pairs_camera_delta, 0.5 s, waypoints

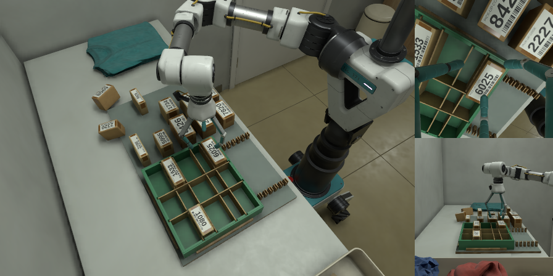R -12 7 924, 3 58 82, 86 -43 27, 78, tips 0 -46 199, 39 23 199, -39 23 199. Base. Camera 875, -1 -57 -82

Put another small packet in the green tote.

position x=-127 y=-28 z=+31 rotation rx=+0.0 ry=-0.7 rz=+0.5 grip=+1 thumb thumb_x=+0 thumb_y=-1 thumb_z=+0 index index_x=+0 index_y=+0 index_z=+0 middle middle_x=+0 middle_y=+0 middle_z=+0 | base forward=+0 left=+0 turn_left=+0.0
